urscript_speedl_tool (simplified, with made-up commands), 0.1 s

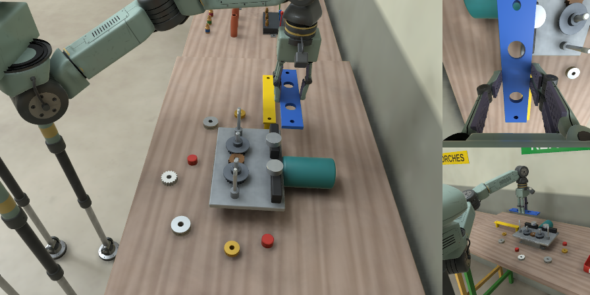R 155 504 685, -1 100 0, -100 -1 7, 46. Base. Camera 670, -1 71 71, 100 1 0

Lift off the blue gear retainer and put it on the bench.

speedl(in_tool([-0.114, -0.102, 0.184, 0.00, 0.00, 0.00]), a=5)
rq_move(168)
set_base([0.000, 0.000, 0.00])
